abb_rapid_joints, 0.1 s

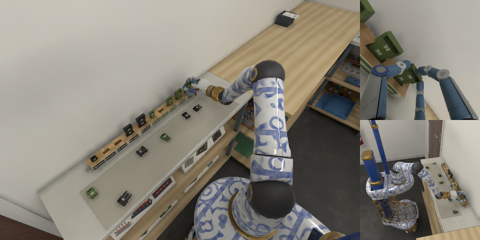R joints 54 58 14 94 -55 -51 71, 657 -348 99, 98 -3 -20, 9 -83 56, 31, tips 0 -31 147, 2 1 142, -32 19 147. Torso joints 508. Base. Camera 101 283 793, 45 -45 -77, -73 -69 -2
MoveAbsJ [54.2,58.3,13.8,94.2,-54.7,-51.1,70.7], vmax, fine, tool0;
g_MoveTo 31.3;
Set_thumb [0.0,-31.1,146.5];
Set_index [2.4,1.0,142.2];
Set_middle [-32.1,18.9,147.3];
Set_torso [507.9];
Set_base [0.0,0.0,0.0];

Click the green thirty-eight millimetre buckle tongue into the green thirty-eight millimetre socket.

MoveAbsJ [54.2,58.4,13.8,94.2,-54.7,-51.1,70.7], vmax, fine, tool0;
g_MoveTo 33.5;
Set_thumb [0.0,-38.1,146.5];
Set_index [3.4,2.0,144.2];
Set_middle [-35.1,20.9,147.3];
